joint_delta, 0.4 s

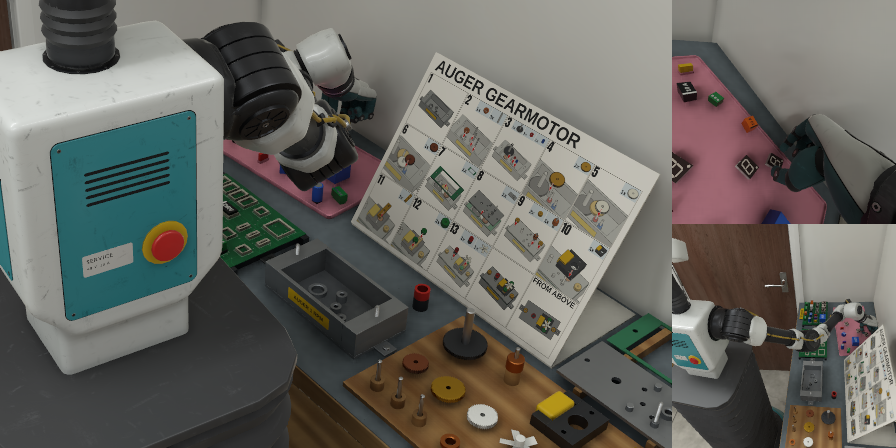R joints 29 37 50 6 -57 47, 478 -653 40, 0 0 -100, 48 -88 0, 13, tips 15 27 125, 16 67 125, 6 43 74, -10 41 66, -21 39 59. Torso joints 447. Base. Camera -884 334 1039, 66 -48 -58, -55 -83 6

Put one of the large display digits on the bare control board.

R501497487497512500499t500500500i500499500m500500500r500500500l500500499 B500500500
